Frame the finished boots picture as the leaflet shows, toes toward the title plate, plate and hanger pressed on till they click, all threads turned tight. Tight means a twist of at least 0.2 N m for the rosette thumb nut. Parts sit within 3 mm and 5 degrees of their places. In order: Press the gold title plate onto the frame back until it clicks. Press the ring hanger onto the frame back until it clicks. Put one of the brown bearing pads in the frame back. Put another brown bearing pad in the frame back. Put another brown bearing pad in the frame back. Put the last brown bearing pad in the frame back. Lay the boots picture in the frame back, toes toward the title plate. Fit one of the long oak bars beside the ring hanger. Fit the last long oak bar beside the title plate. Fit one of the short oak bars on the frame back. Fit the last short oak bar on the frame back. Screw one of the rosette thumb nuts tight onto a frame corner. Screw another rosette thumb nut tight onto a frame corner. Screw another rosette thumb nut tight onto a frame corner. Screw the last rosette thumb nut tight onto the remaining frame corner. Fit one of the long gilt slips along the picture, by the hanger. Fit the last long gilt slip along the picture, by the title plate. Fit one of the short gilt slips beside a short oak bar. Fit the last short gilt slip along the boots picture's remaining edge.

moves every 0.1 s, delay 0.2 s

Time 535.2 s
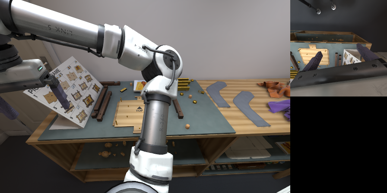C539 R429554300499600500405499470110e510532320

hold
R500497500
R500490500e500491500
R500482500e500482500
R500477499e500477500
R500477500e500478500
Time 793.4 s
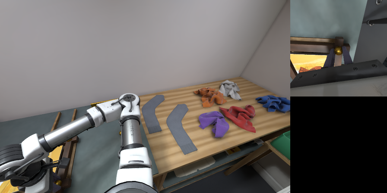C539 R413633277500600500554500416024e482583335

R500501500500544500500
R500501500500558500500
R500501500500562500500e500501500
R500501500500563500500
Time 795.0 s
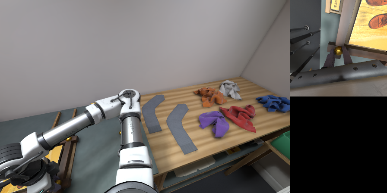C539 R413633277500600499443500582024e483578335

R501501500501562499500
R501501500501563499500
R501501500501563500500e500496500
R501501500501562499500
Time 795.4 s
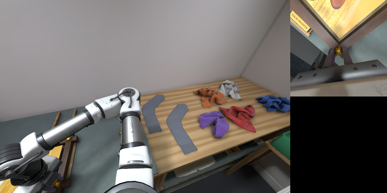C539 R413633277500600500529501596024e482576335

R501501500501562499500
R501501500501563499500
R501501500501563499500
R501501500501562499500e499495500
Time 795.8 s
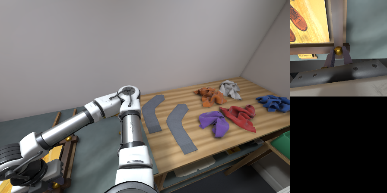C539 R413633277499600500593501537024e483573335

R501501500500561499500
R501501500500543500500
hold
R501501500500504499500
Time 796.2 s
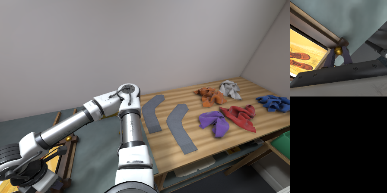C539 R413633277500600500588500453024e483571335

hold
hold
R500500500500500500500
hold
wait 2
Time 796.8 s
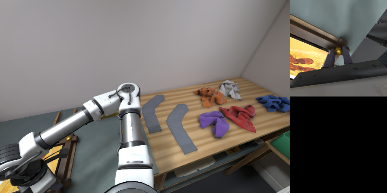C539 R413633277500600500584500446024e483570335

R500500500500500500511
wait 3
R500500500500499500500
R500500500500484500500
R500500500500462499500
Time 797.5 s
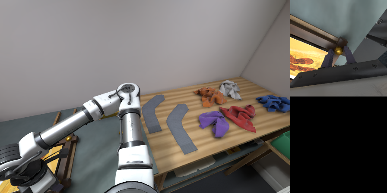C539 R413633277500600500584500446035e483570335

R500500500500447499500
R500500500500442500500
R500501500500441500500e501511502
R501501500500441500500
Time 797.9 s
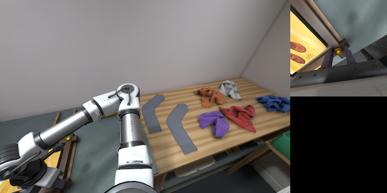C539 R413633277500600500600500498035e482571335

R500500500499441500500
R500499500499441500500
R500500500500442500500
R500500500500442500500e499506500
